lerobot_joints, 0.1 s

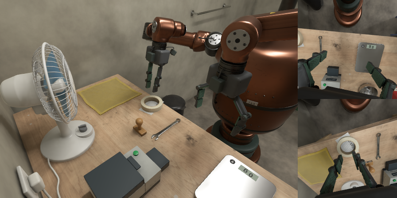R joints 54 84 -19 140 98 -101 69, 482 -314 118, 21 0 -98, 1 100 0, 38. L joints 135 51 -99 110 128 -75 65, 528 39 177, 0 0 -100, 18 98 0, 138. Torso joints 296. Camera 954 200 565, -53 -60 -60, -75 66 -1
{"right_j1.pos": 54.5, "right_j2.pos": 84.4, "right_j3.pos": -19.1, "right_j4.pos": 139.6, "right_j5.pos": 98.4, "right_j6.pos": -101.0, "right_j7.pos": 69.1, "right_grip.pos": 28, "left_j1.pos": 135.4, "left_j2.pos": 51.4, "left_j3.pos": -99.4, "left_j4.pos": 109.9, "left_j5.pos": 128.0, "left_j6.pos": -74.8, "left_j7.pos": 65.0, "left_grip.pos": 100, "t1.pos": 295.8}

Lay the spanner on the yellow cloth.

{"right_j1.pos": 68.1, "right_j2.pos": 74.4, "right_j3.pos": -32.5, "right_j4.pos": 138.5, "right_j5.pos": 93.7, "right_j6.pos": -103.3, "right_j7.pos": 78.3, "right_grip.pos": 28, "left_j1.pos": 135.4, "left_j2.pos": 59.5, "left_j3.pos": -101.1, "left_j4.pos": 112.1, "left_j5.pos": 127.5, "left_j6.pos": -77.7, "left_j7.pos": 59.7, "left_grip.pos": 100, "t1.pos": 296.0}
